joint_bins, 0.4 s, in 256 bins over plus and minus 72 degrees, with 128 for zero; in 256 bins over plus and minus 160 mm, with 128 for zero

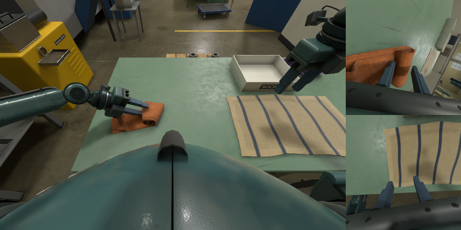R joints 110 73 -93 118 -77 101 37, 371 -318 1020, 1 0 -100, 17 -99 0, 45. L joints 61 64 -82 115 108 -34 43, 418 119 863, 19 -78 -60, 14 -58 80, 38. Torso joints 348. Base. Head 0 54. Camera 102 0 1266, 58 0 -81, 0 -100 0

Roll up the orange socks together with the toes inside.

128 128 128 128 128 128 128 105 155 118 123 133 103 91 172 133 128 128 128 128 128 128
